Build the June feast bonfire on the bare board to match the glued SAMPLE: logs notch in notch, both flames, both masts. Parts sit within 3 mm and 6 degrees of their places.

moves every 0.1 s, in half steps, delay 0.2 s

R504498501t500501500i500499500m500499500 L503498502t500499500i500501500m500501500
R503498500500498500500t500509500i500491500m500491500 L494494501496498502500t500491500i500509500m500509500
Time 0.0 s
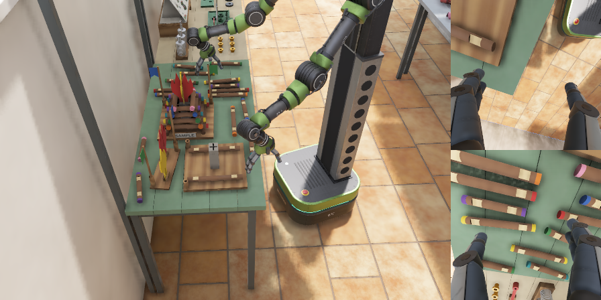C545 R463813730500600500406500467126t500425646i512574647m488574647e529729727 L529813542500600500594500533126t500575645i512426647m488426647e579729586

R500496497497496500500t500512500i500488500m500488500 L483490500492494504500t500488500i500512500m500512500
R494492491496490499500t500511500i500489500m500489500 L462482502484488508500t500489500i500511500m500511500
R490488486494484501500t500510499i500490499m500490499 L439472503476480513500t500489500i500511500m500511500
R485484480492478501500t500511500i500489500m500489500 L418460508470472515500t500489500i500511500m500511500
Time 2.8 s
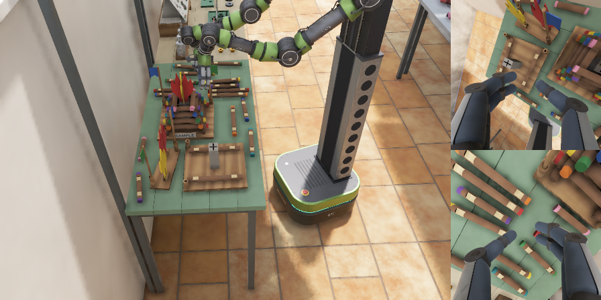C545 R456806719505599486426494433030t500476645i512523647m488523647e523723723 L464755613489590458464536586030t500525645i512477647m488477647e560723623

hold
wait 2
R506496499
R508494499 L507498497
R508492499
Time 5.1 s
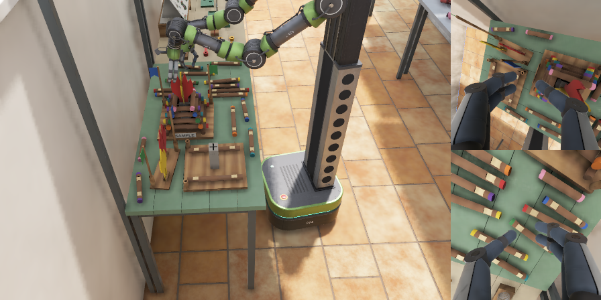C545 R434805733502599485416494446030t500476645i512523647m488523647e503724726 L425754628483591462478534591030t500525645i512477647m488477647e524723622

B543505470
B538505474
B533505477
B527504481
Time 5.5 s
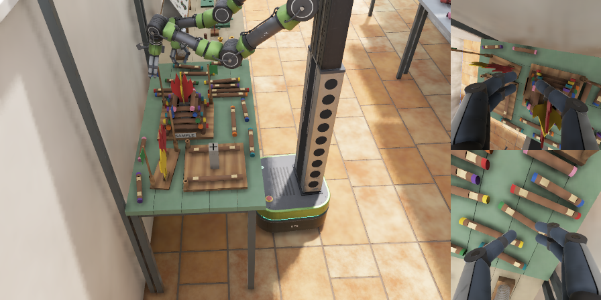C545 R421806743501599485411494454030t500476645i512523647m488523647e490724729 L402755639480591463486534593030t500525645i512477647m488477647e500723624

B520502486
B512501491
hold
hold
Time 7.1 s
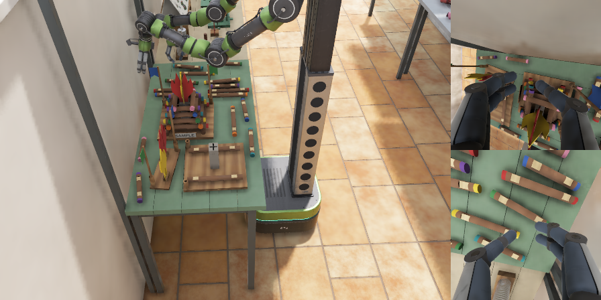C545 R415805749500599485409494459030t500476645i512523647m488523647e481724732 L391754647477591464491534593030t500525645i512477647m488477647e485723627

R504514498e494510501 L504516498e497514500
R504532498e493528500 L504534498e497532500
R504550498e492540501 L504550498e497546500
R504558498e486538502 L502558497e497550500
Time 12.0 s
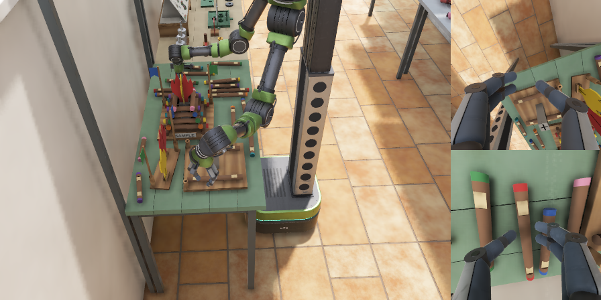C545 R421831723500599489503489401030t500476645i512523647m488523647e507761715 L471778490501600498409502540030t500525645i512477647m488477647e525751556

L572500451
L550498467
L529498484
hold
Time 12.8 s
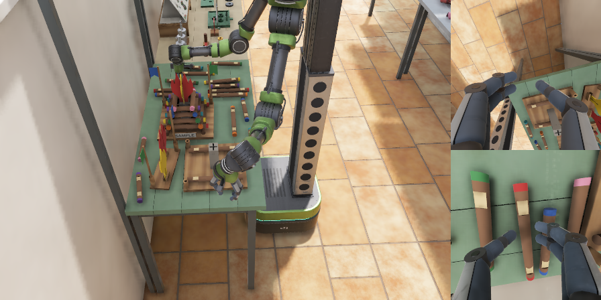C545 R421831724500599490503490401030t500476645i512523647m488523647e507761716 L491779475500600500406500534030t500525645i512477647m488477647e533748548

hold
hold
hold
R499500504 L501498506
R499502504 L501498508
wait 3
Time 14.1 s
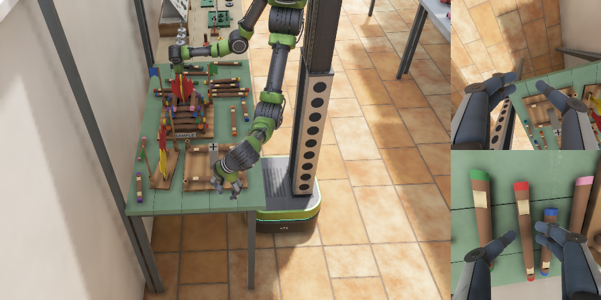C545 R421832724500599490503490401030t500476645i512523647m488523647e507761716 L490779476500600500406500534030t500525645i512477647m488477647e533748549

R500536503
R502528501
R503516502
hold
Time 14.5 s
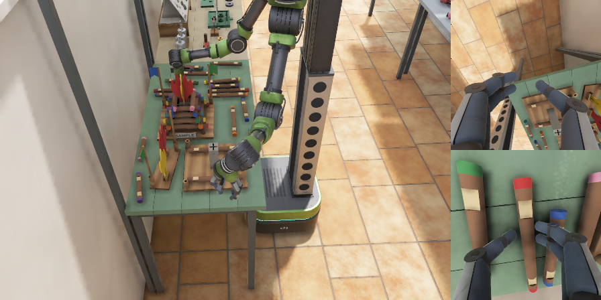C545 R420839724500599489503489401030t500476645i512523647m488523647e505760716 L490779476500600500406500534030t500525645i512477647m488477647e533748549

hold
R502504501500500500500t500503501i500496500m500496500
Rt500504501i500495500m500495500
R501504498i500495500m500495500
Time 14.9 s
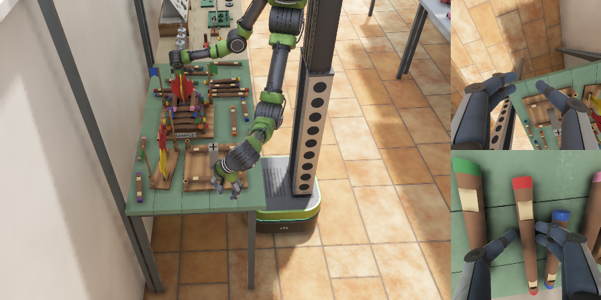C545 R421839724500599490503490401029t500477645i512523647m488523647e504760716 L491779476500600500406500534030t500525645i512477647m488477647e533748549

Rt500505500i500495500m500495500
Rt500501500i500499500m500499500
Rt500509497i500494498m500494498
Rt500518492i500488495m500487495
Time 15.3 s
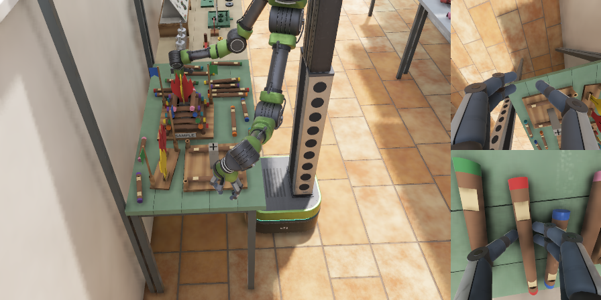C545 R420839724500600491502491400022t500479646i512518647m488519647e504760715 L491779476500600500406500534030t500525645i512477647m488477647e533748549

Rt500524489i500483493m500483493
Rt500522490m500483493
R504502501i500483493m500482493
R504502498
hold
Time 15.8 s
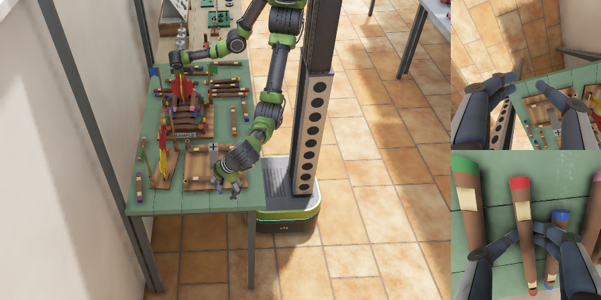C545 R420840724500600490503490401018t500482644i512517646m488518646e504760715 L490779476500600500406500534030t500525645i512477647m488477647e533748549

hold
R503498500
R504494501
R504482501
R502464501
R502438501
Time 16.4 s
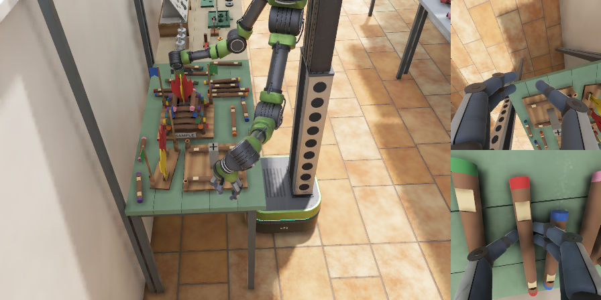C545 R421840723500600490503490401018t500482644i512517646m488517646e504760715 L490779476500600500406500534030t500525645i512477647m488477647e533748549

R502412501
R504388501
R506374499
R508368496
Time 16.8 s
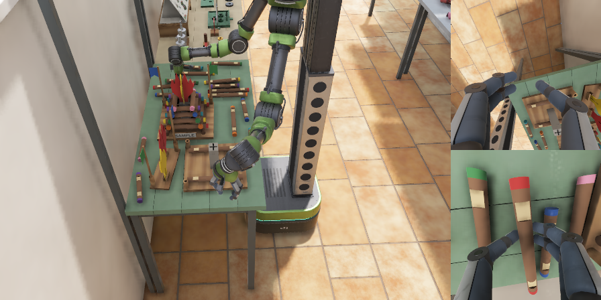C545 R421830723500599490503490401018t500482644i512517646m488518646e507761715 L490779476500600500406500534030t500525645i512477647m488477647e533748549

R509366494
R511366491
R514366488500496503500
R519368484502488511500
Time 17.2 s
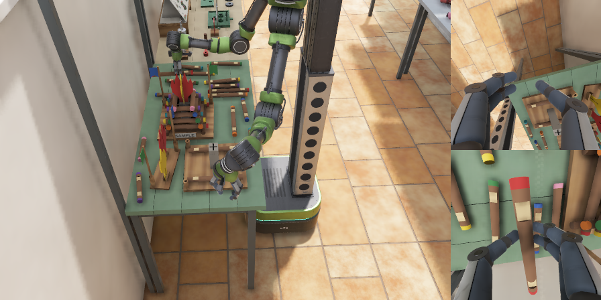C545 R421808723500599490503490401018t500482644i512517646m488518646e508762715 L490779476500600500406500534030t500525645i512477647m488477647e533748549

R524370480506478519500
R530376475508470523500t500520492
R536382469511464523500
R542390461512462521500
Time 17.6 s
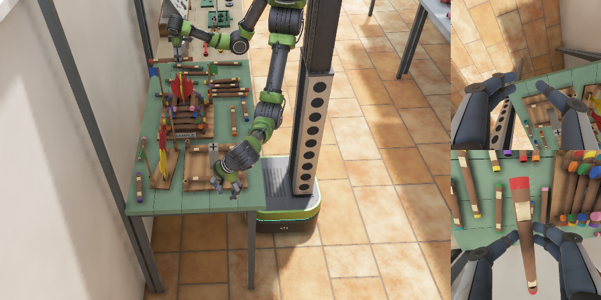C545 R424782719493599492512493401018t500482644i512517646m488518646e509762713 L490779476500600500406500534030t500525645i512477647m488477647e533748549

R548398453513460519500
R558414443513458516500
R569430431512458514500
R580456419510458510500
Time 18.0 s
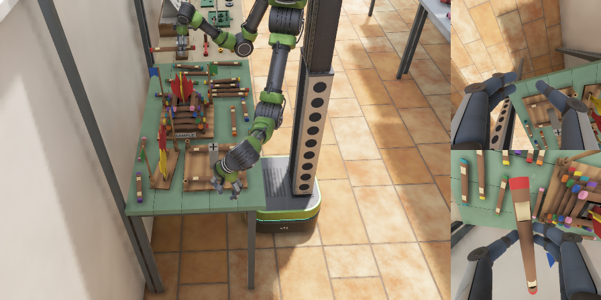C545 R432762712481598496535503406018t500482644i512517646m488517646e514764710 L491779476500600500406500534030t500525645i512477647m488477647e533748549

R587478412507458505500
R590504407504458498500
R590522407500458493500
R586536407500458490500
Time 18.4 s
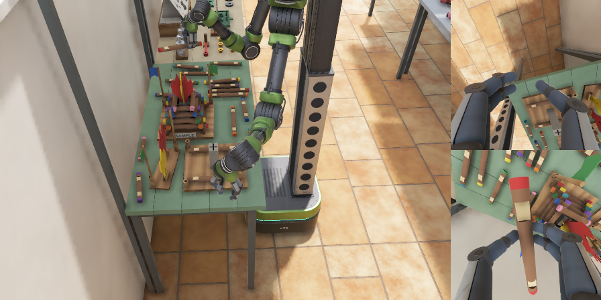C545 R443755699476597497555511417018t500482644i512517646m488517646e521766707 L490779476500600500406500534030t500525645i512477647m488477647e533748549

R580540405498458489500
R576540400499458487500
R573540397499458484500
R570540395499458484500
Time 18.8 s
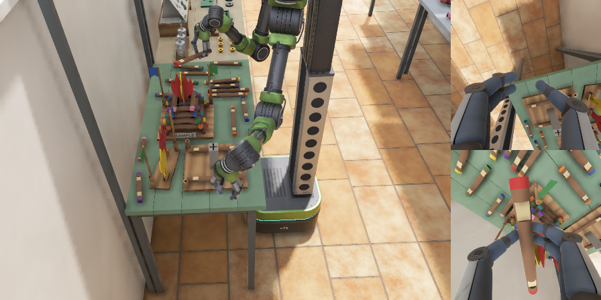C545 R458760682482598493575509434018t500482644i512517646m488517646e532769707 L490779476500600500406500534030t500525645i512477647m488477647e533748549

R565540392500460483500
R560540388503460482500
R557540386504462483500
R552540382506464482500
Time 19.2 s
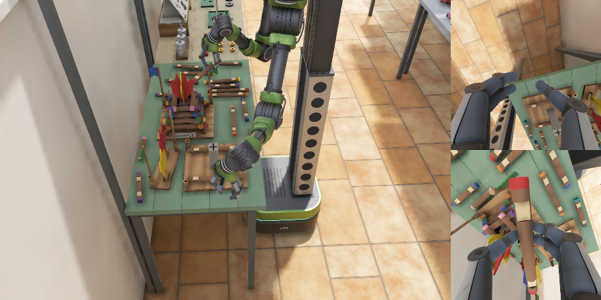C545 R472768661494599491591501458018t500482644i512517646m488517646e537769705 L490779476500600500406500534030t500525645i512477647m488477647e533748549

R549540380507468483500
R542538378508468486500
R538538377505468489500
R534538377502468494500
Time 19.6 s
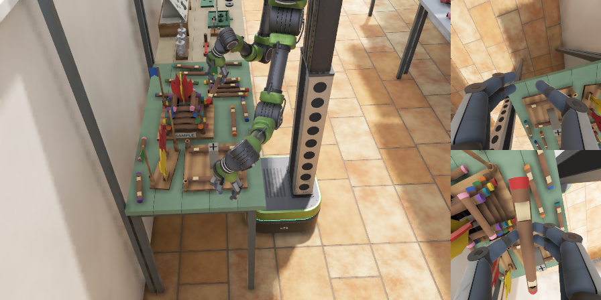C545 R480774643505600495597494476018t500482644i512517646m488517646e535768699 L490779476500600500406500534030t500525645i512477647m488477647e533748549

R531540377500470497500
R530542379498474499500
R528548378498480499500
R526556381
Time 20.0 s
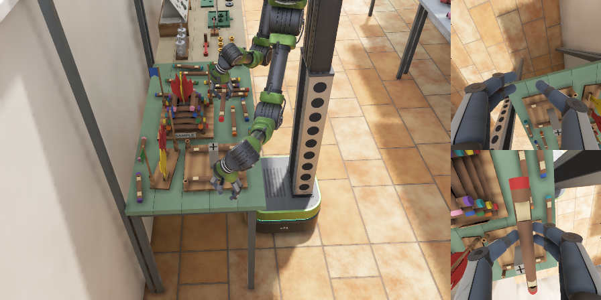C545 R487781621510599500599490495018t500482644i512517646m488517646e534765688 L490779476500600500406500534030t500525645i512477647m488477647e533748549

R523564384
R522574393
R521584402497500500500
R517598417
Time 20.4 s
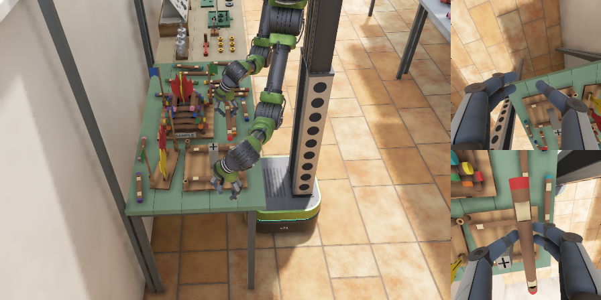C545 R492791600511599502599489504018t500482644i512517646m488517646e533760677 L490779476500600500406500534030t500525645i512477647m488477647e533749549

R513608433
R511610454
R506602470
R503582485
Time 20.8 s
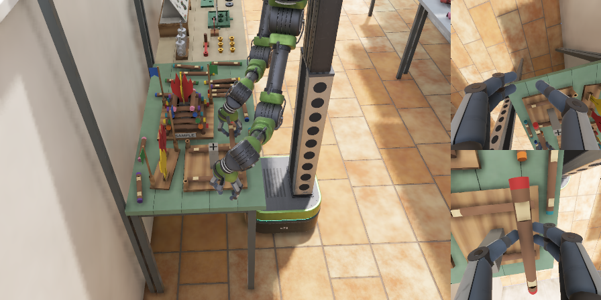C545 R495808584511599502599489504018t500482644i512517646m488517646e533754666 L490779476500600500406500534030t500525645i512477647m488477647e533749549

R501560496
R500534500
R500514503
hold
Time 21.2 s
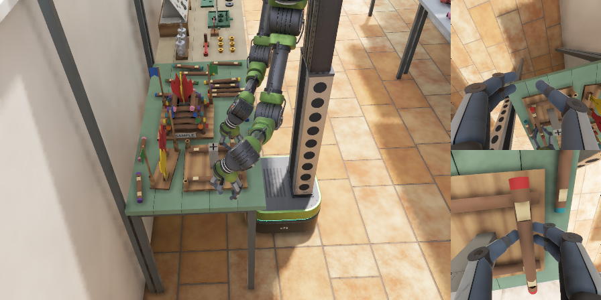C545 R496823580511599501599489504018t500482644i512517646m488517646e532751662 L490779476500600500406500534030t500525645i512477647m488477647e533749549

hold
hold
Rt500520492i500482493m500482492
hold
hold
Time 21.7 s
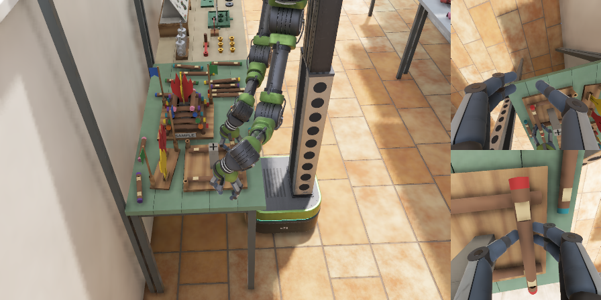C545 R496825580511599501599489504018t500482644i512517646m488517646e532751662 L490779476500600500406500534030t500525645i512477647m488477647e533749549

R500508503497502500500
R499518502494502501500
R499524502494502501500
R499522502497502500500t500515495i500487495m500486495
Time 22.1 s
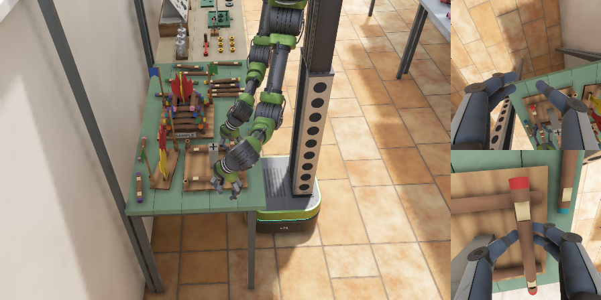C545 R496826580511599500599489504018t500482645i512517646m488517646e532751662 L490779476500600500406500534030t500525645i512477647m488477647e533749549

R500520503t500505499i500495499m500495499
R502516501t500499500i500501500m500501500
Rt500498500i500502500m500502500
R502500501t500497500i500503500m500503500
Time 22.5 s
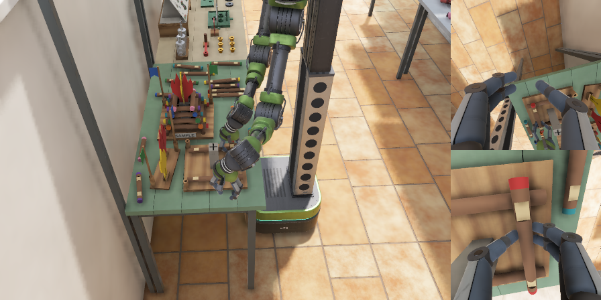C545 R495831579510599498599490503020t500480645i512517646m488517646e531750661 L490779476500600500406500534030t500525645i512477647m488477647e533749549

R500484503
R501468506i500502500
R501458526i500503500m500502500
R502458553500502500500t500499500m500502500
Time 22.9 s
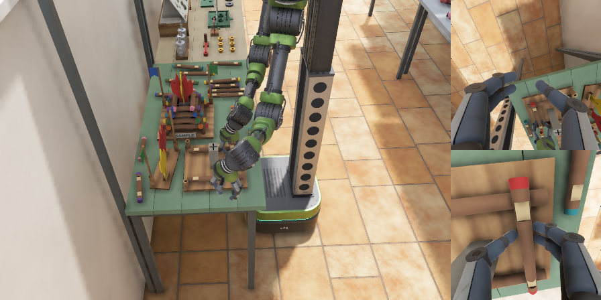C545 R495831579510599498599490503025t500478645i512520646m488520646e531750661 L490779476500600500406500534030t500525645i512477647m488477647e533749549

R501464584500510500500m500502500
R501472609500520500500t500499500
R502480629500530500500t500499500i500501500m500501500
R503484637500536503500
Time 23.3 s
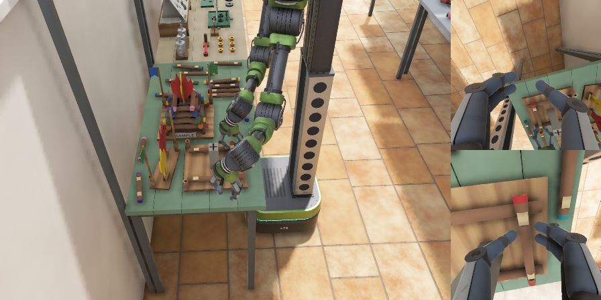C545 R495824586510599498599490501028t500477645i512522646m488522646e533757670 L490779476500600500406500534030t500525645i512477647m488477647e533749549

R502486639500542503500
R503488637503546502500
R503490634502548501500
R502492629503548502500
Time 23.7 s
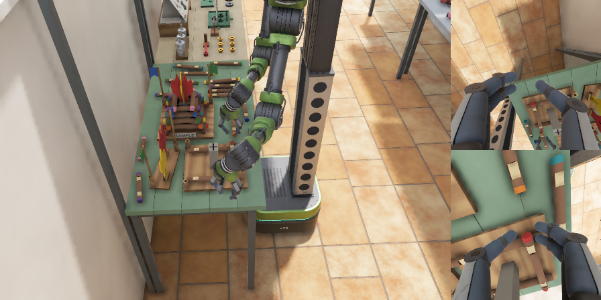C545 R495821609508600495598491481030t500476645i512523646m488523646e538766690 L490779476500600500406500534030t500525645i512477647m488477647e533749549

R501492623503548502500
R501492619503548502500
R502492614502548501500
R502494612504548501500
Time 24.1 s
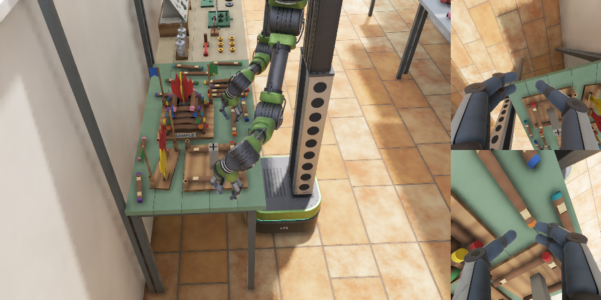C545 R495819632506600494588492454030t500476645i512523646m488523646e543770705 L490779476500600500406500534030t500525645i512477647m488477647e533748549

R503494610504548501500
R503494610503548502500
R502492614499546504500
R503492620495546507500
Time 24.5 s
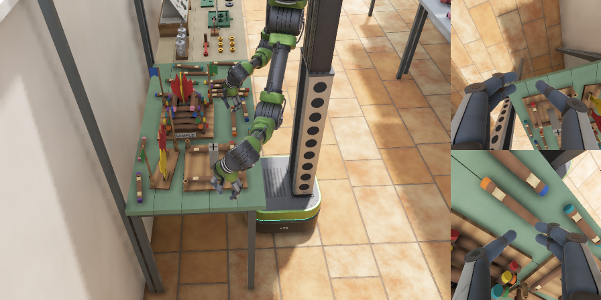C545 R495818651504600494571493430030t500476645i512523646m488523646e548771717 L490779476500600500406500534030t500525645i512477647m488477647e533748549

R504494623494546508500
R505494621494548508500
R503494617498548506500
R502494614499548504500
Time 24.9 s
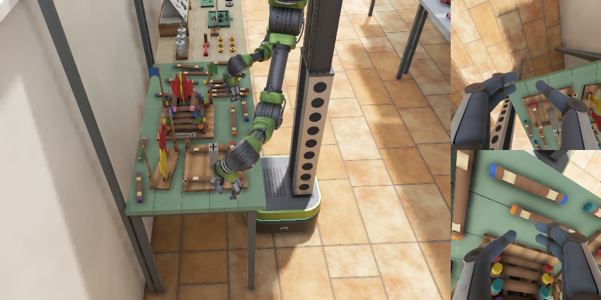C545 R495817672498600491548493413030t500476645i512523646m488523646e558770729 L490779476500600500406500534030t500525645i512477647m488477647e533748549

R502494612500546503500
R502494612503546502500
R503494613504548501500
R502496614506548499500
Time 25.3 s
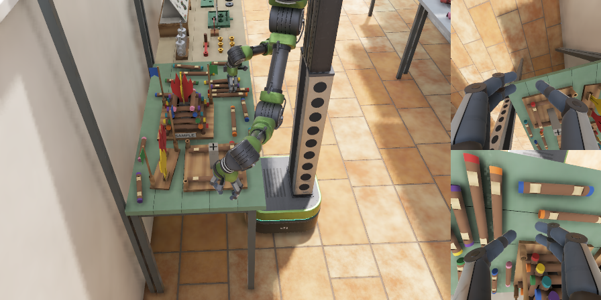C545 R495816692493599491521492403030t500476645i512523646m488523646e570767734 L490779476500600500406500534030t500525645i512477647m488477647e533748549

R502496614505548496500
R501496616506546495500
R501494619506546492500
R499494622506546492500
